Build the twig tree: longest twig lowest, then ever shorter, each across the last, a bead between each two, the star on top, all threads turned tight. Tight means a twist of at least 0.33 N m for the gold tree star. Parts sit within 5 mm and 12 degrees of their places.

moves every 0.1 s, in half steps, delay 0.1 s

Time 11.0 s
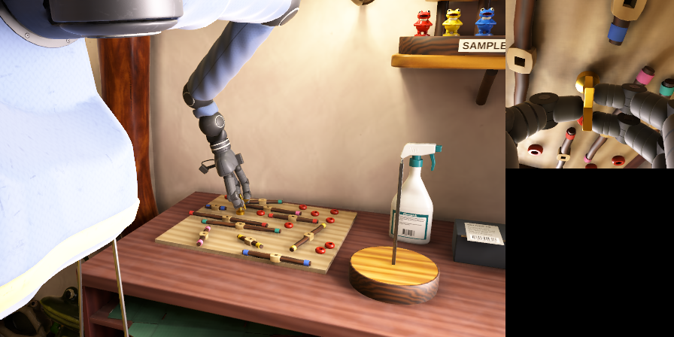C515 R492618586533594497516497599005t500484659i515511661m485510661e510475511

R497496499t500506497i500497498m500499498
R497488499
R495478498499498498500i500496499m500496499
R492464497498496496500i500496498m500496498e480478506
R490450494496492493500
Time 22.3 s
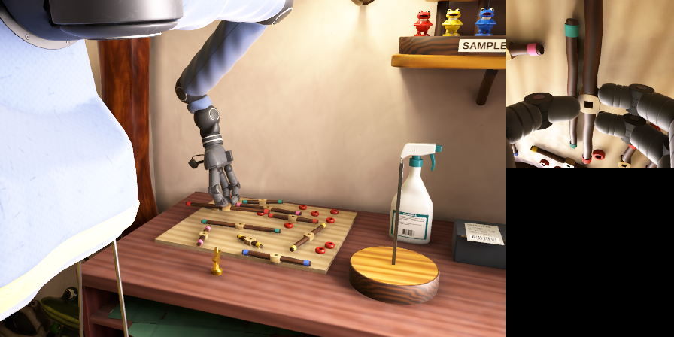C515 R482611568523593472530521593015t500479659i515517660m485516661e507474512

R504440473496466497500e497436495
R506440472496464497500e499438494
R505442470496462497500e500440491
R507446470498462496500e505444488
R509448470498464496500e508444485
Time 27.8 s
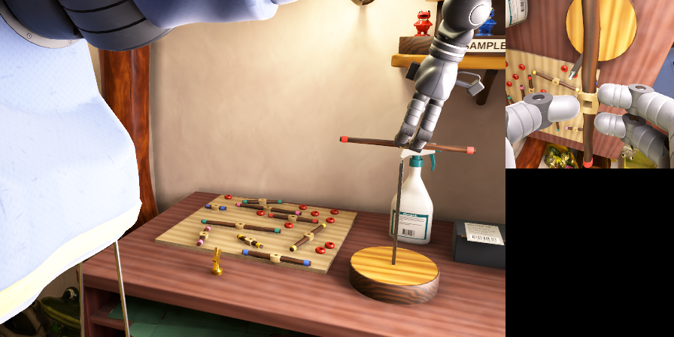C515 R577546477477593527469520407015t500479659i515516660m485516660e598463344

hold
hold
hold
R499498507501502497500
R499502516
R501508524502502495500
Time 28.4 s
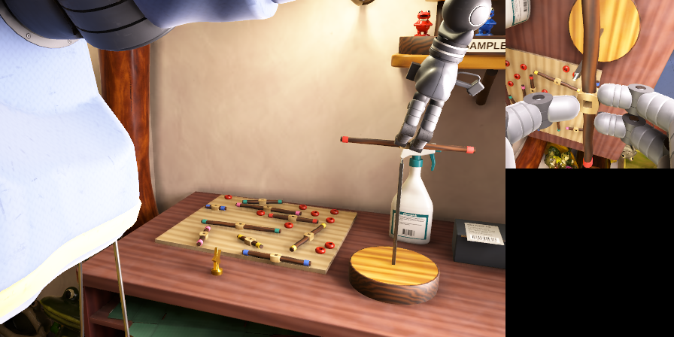C515 R577546478478593528470521407015t500479659i515516660m485516660e598462345

R502516530504504494500m500498500e505508522
R500520522e505512513
R498522510501502497500e503512510
R499518503e502512504
R497516499e501508497
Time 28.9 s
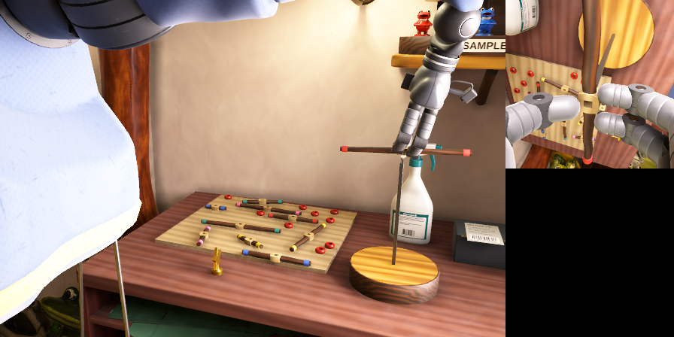C515 R578552484482594529468523408015t500479659i515516660m485516661e599462351

R496514497
R495512498
R496508500
R497506499
hold
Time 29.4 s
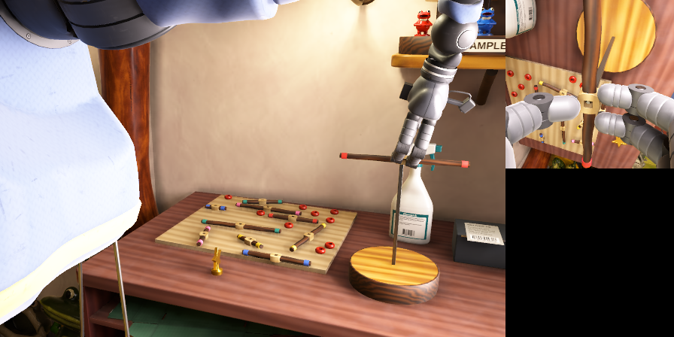C515 R578556484482594530468523408015t500479659i515516660m485516661e600463351

R497500499
R497498499
hold
R497498499
R497506499
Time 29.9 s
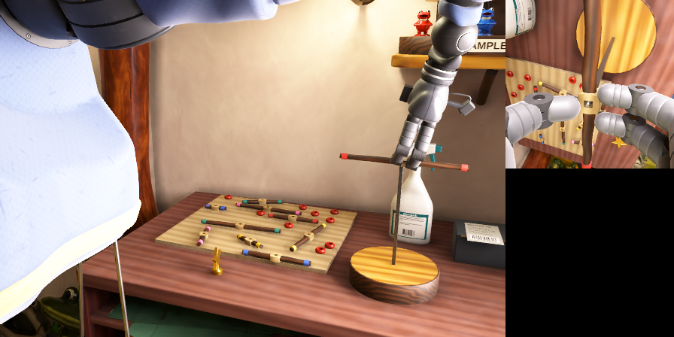C515 R578557484482594530468523408015t500479659i515516660m485516661e600464351

R497518499
R497532499e503526501
R497546499e504528498
R497564499501500502500e504522498
R499572498503498505500e502520499
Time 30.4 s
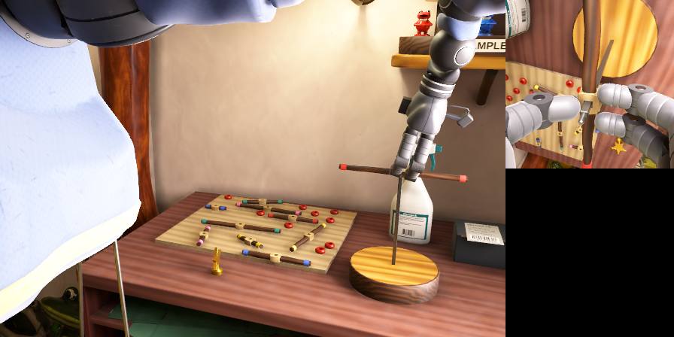C515 R578565484482594529468523408014t500479659i515516660m485516661e600467352

R499568498506498515500
R500562496509498522500
R500568496507498519500
R500578496506498512500
R499582498504500507500m500497498e505516518
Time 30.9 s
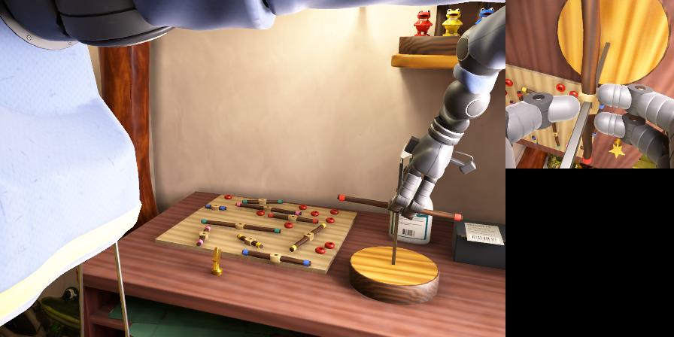C515 R579585484469589533467522408015t500479659i515516660m485516661e601473352

R497582499e506510529
R496574497
R496564497
R496550497
R496540497i500499500e501528511
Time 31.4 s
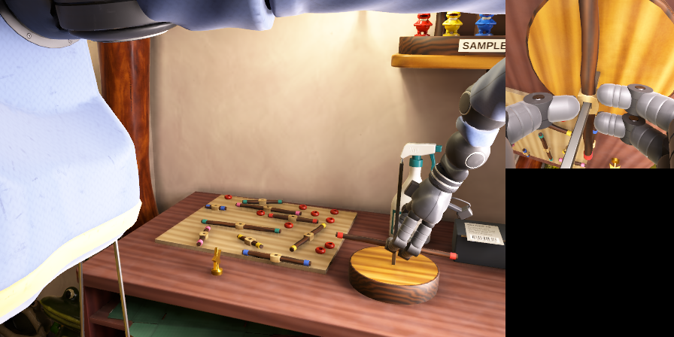C515 R579606484466588534467522408015t500479659i515516660m485516660e602477359

R496528497e500526504
R496516497e502520504
R497506499t500505497i500498499m500498499
hold
hold
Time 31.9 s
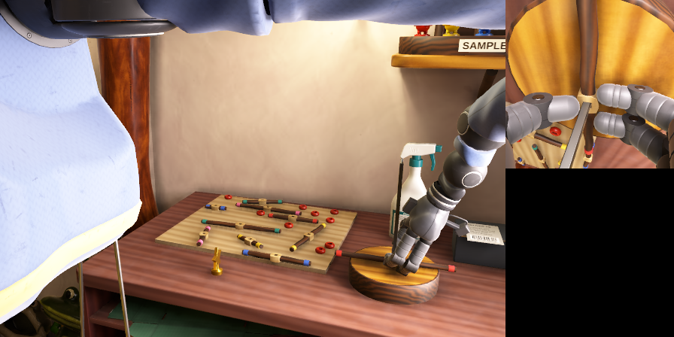C515 R579614484466588534467522408015t500479659i515516660m485515660e602482360

Rt500504498i500499500
Rt500501499m500499500
Rt500499500i500501500m500501500
Rt500498500i500502500m500502500
Rt500496500i500504500m500504500
Rt500495500i500506501m500505500
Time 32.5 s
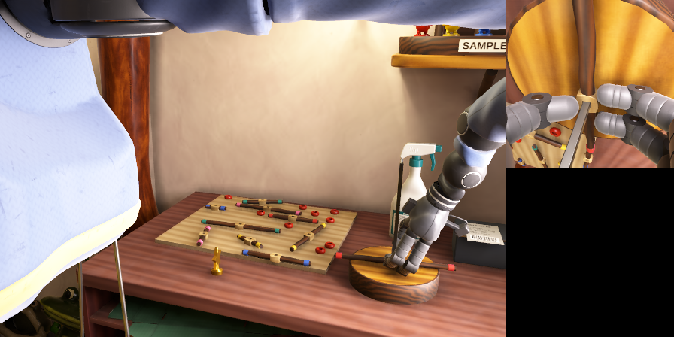C515 R578614484466588534466522409016t500477659i515516659m485516660e602482360

Rt500495500i500511502m500509500
Ri500513502
Rt500499499i500513502
Ri500511502
Ri500510503
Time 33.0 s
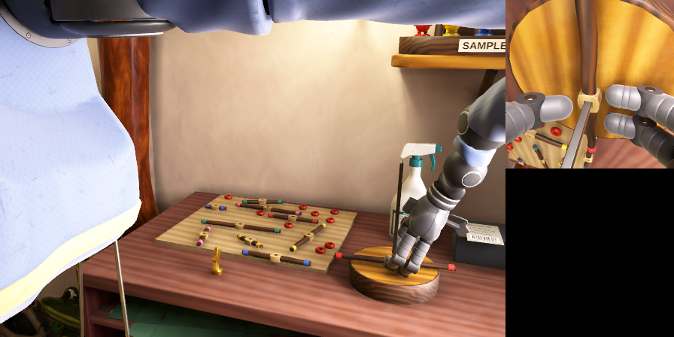C515 R579614484466588534467523408030t500472659i515524658m485525660e602482360

hold
hold
Ri500508504
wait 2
R497500495i500507504
R501494493i500507505
R508486489
R516474487502502499500
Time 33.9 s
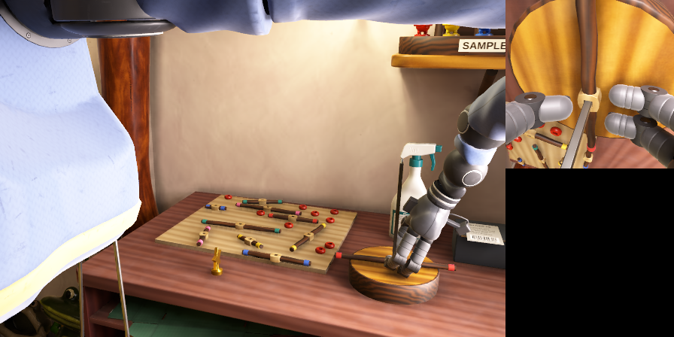C515 R579613484466588534467522408032t500472658i515528660m485526660e602482360

R520460487i500500501
R521442485499502498500i500495497
R521426485499504498500i500494497
R519412484498504496500i500495497
R517400485497504495500
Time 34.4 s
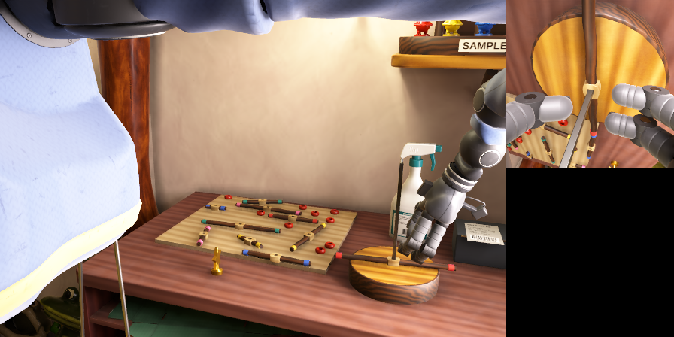C515 R585601480468588535465523409033t500472658i515529661m485526660e600480350

R511394486495502496500
R503392487494502496500
R498392492493500495500
R491392496492498493500e501474502
R480392501492496493500
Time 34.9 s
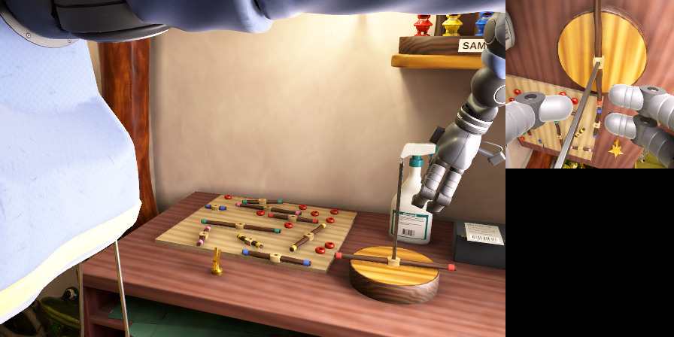C515 R588573476473591533463522410032t500472658i515526660m485526660e598477341

R466392508489494492500
R446418521486486489500
R424450537485476488500e515446596
R416490550485472488500e516452613
R417526552486470489500e512464620
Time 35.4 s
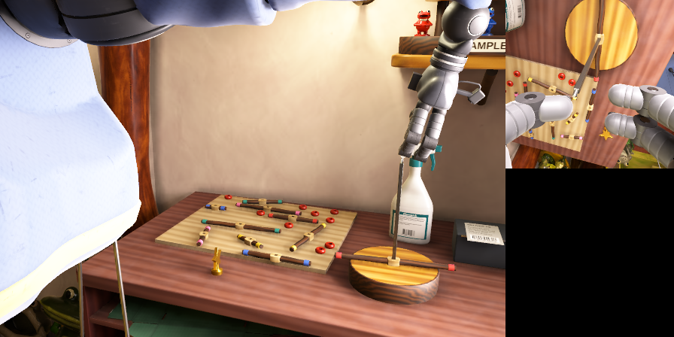C515 R577551480479595522475516405032t500472658i515526660m485526660e600466354

R421552547489470492500e506480616
R428562544492472493500e500488610
R434568543494474492500
R439572543496474493500
R441576544496474493500
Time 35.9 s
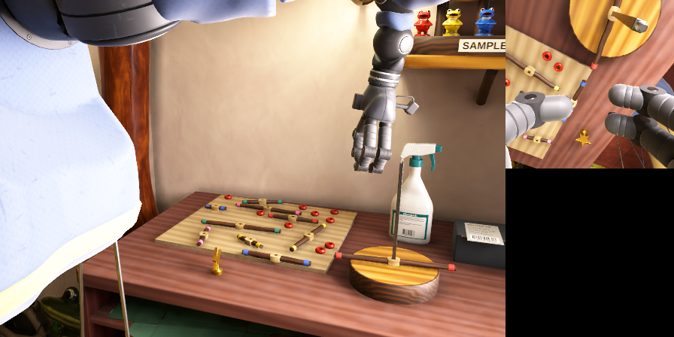C515 R557565493484599506502507400032t500472658i515526660m485526660e602459386

R448580543495476494500
R455582543495478496500e484524600
R461586542497478495500e482526592
R469588541497478495500e479534590
R475590540498480496500e476540584
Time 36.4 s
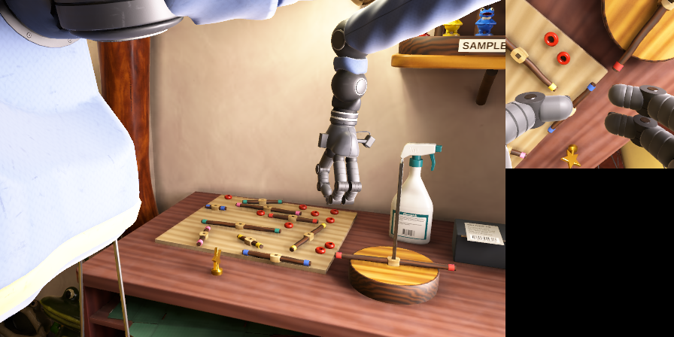C515 R544589505489599498526501403032t500472658i515526660m485526660e597465416

R483586536496484497500e478546572
R491580531499490498500e478548558
R499566525500494500500
R503550519
R503536510500500500500
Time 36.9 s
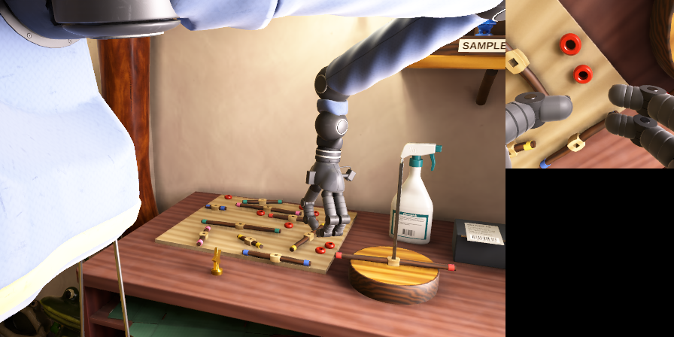C515 R541612515491599493539497408031t500472658i515526660m485526660e591475436

R501520506
R502508504
hold
hold
hold
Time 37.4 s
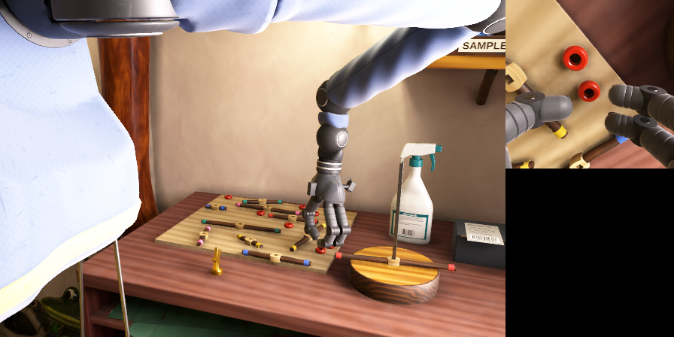C515 R542618517491599492539496408031t500472658i515526660m485526660e590479438

R497502499
R496508502501502497500
R498514501
R498516501
R497514499
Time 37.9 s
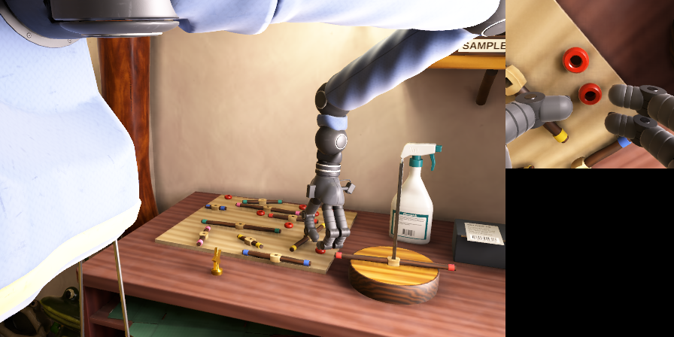C515 R542620517492599493538496407032t500472658i515526660m485526660e590480439

R497508499
hold
hold
hold
Rt500504500i500495500m500495500
hold
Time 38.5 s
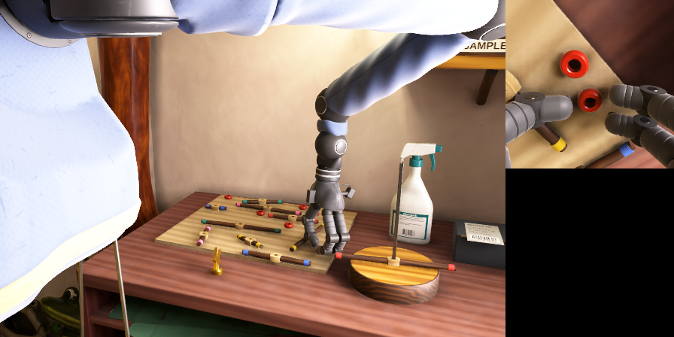C515 R542623517492599493538496407032t500472658i515526660m485526660e589482440

Ri500495500m500495500
Rt500503500i500495500m500495500
Rt500503500i500495500m500495500
R497498499t500503500i500495500m500495500
Rt500504500i500495500m500495500
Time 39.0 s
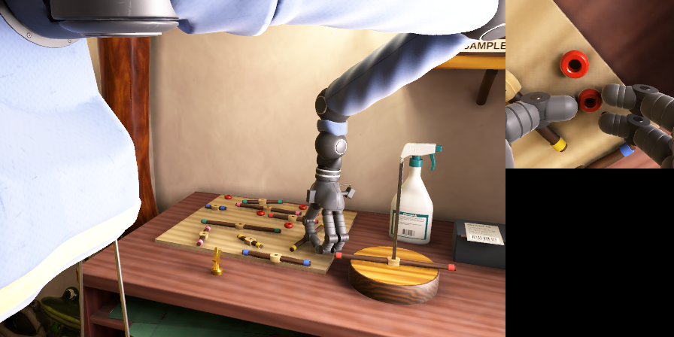C515 R542623517492599493538496407019t500477659i515519660m485519660e589482440

Rt500504500i500495500m500495500
Rt500504500i500495500m500495500
Rt500500499i500499499m500499499
Rt500501498i500499498m500498498
hold
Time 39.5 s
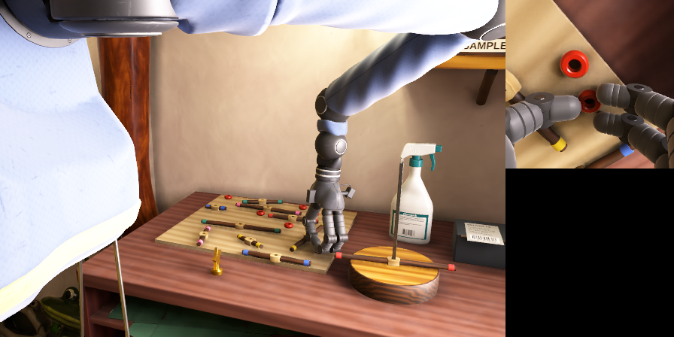C515 R542623517492599493538497407013t500480660i515515661m485514661e590482439

R499492498i500499499m500499499
R499484498500504500500i500499500
R501472497500508500500
R503460496500512500500
R505450493500518500500
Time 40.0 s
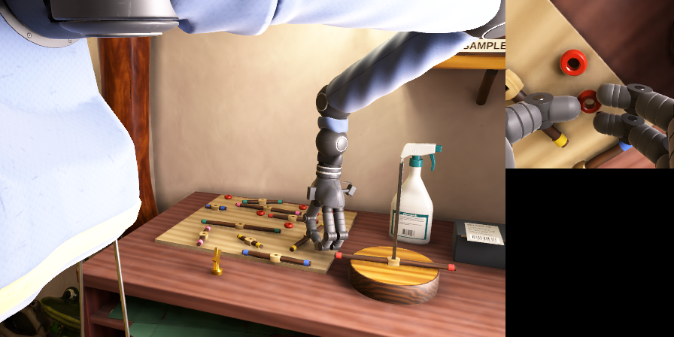C515 R543620517492599493535497406013t500480658i515515660m485515660e590481438

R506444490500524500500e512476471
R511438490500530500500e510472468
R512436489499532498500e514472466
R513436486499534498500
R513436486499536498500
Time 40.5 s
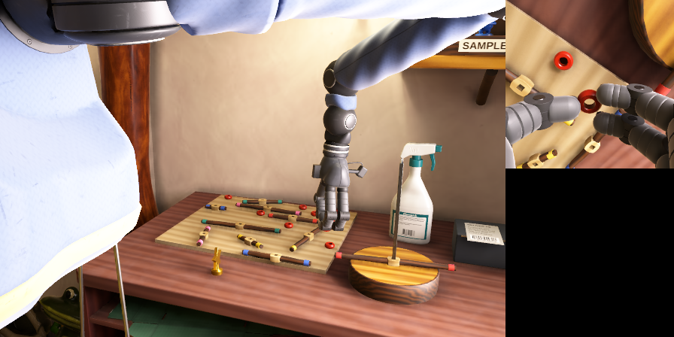C515 R546605515491599496511497401013t500480658i515515660m485515660e594474429

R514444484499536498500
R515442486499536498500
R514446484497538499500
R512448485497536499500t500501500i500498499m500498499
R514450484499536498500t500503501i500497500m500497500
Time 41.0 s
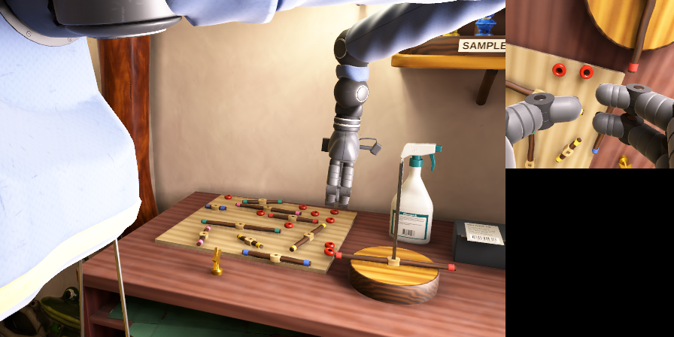C515 R550589511491600499476497403011t500481658i515515660m485514660e597468418

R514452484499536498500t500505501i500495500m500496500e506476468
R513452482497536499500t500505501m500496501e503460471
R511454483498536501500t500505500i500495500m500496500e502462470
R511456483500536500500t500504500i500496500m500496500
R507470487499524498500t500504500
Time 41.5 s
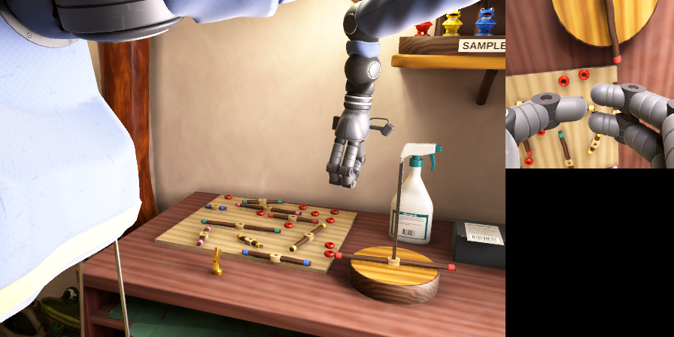C515 R555577506491600501444496417000t500486659i515509660m485509660e599460409

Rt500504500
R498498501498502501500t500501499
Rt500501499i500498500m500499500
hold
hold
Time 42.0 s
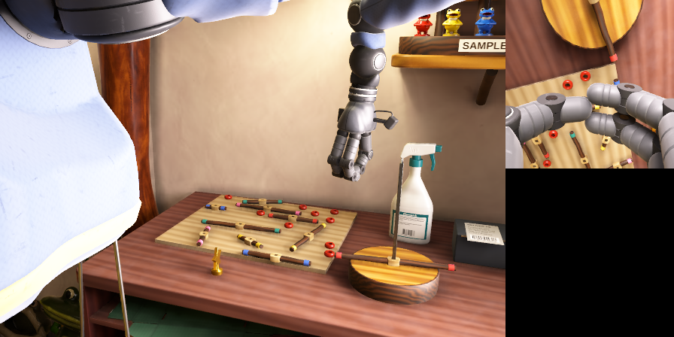C515 R556573505491600502435496424000t500490658i515506660m485506660e599459406

R497488499t500499500i500501500m500501500
R496484500500502500500t500492501i500509500m500509500
R488496506500508500500t500485501i500517500m500517500
R482516514503512501500t500484501i500519500m500518500
R480538517503514501500
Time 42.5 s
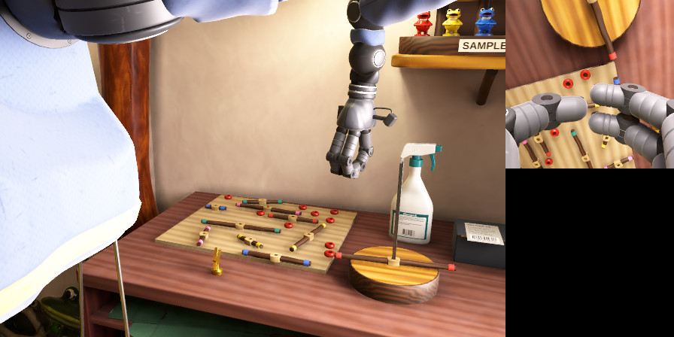C515 R555572506491600502433496426007t500483659i515513660m485513660e599459406

R479556515503514501500
R477570516503512501500e497536529
R476582515503512501500t500499499e497540529
R480588513503510501500e495550530
R484592508502508499500e498552523
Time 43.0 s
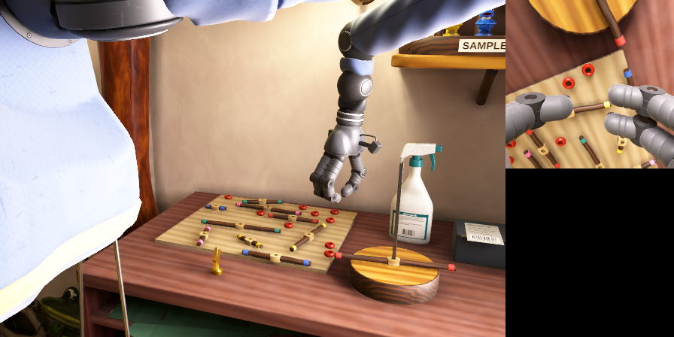C515 R550589511491599505424496435031t500472659i515526660m485525660e598467414

R488586506502506499500e498548521
R490576503503504501500e499546512
R494562501e499542507
R497548499502502499500e498530510
R497534499
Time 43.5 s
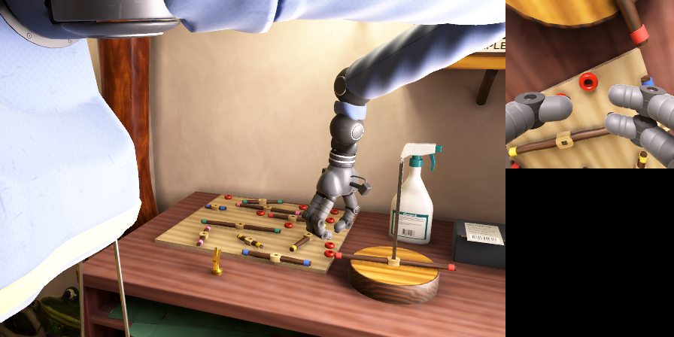C515 R547612513491599505421496439031t500472658i515526660m485526660e597479420

R497520499
R497508499
hold
R497496499
hold
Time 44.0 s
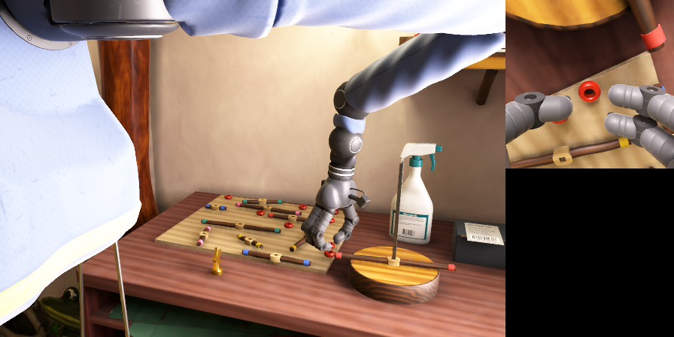C515 R547618513491599506421496439031t500472658i515526660m485526660e597482421

hold
R497502499
R497510499
R499516498
R499516498
R497514499
